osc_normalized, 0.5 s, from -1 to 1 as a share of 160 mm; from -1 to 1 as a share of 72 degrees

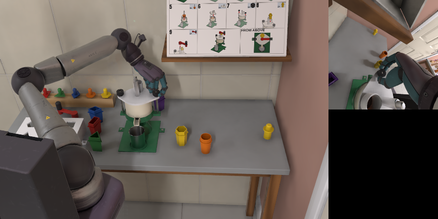R 556 -71 199, 0 -3 -100, -17 -98 3, 24, tips 14 26 124, 24 64 125, 5 67 126, -10 43 56, -22 42 51. Base. Camera -479 -457 952, 75 26 -61, 29 -96 -5

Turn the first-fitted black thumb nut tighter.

[-0.108, 0.089, 0.337, 0.004, 0.024, 0.075, 0.28, 0.007, -0.012, -0.001, 0.001, 0.041, 0.000, 0.006, 0.014, -0.007, 0.001, -0.009, 0.039, -0.002, -0.014, 0.031, 0.000, 0.000, 0.000]
